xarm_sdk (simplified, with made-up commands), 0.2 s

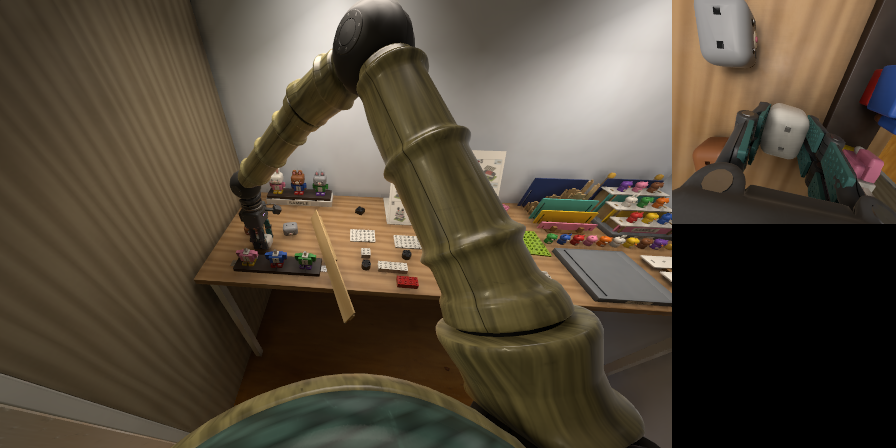R 757 68 797, 0 -1 -100, -94 35 -1, 45. Base. Head -16 41. Camera 132 -23 1377, 72 -21 -66, -28 -96 0
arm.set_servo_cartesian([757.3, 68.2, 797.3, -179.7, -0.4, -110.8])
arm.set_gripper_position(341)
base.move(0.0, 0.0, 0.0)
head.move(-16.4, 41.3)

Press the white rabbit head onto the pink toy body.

arm.set_servo_cartesian([752.5, 74.2, 834.0, -179.8, -0.4, -110.8])
arm.set_gripper_position(250)
head.move(-16.2, 41.3)
